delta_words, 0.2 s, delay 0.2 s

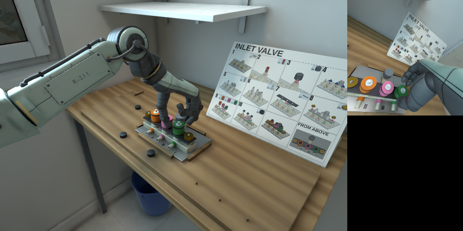R 6 333 528, 0 100 -2, 92 0 40, 44, tips 19 24 149, 31 88 150, 8 88 151, -14 48 79. Base. Camera 448, -1 52 86, 100 2 0

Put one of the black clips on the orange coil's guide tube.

R left 24 up 20 away 25 ccw 15 close 1t500500500i500500500m500500500r500501500 B500500500
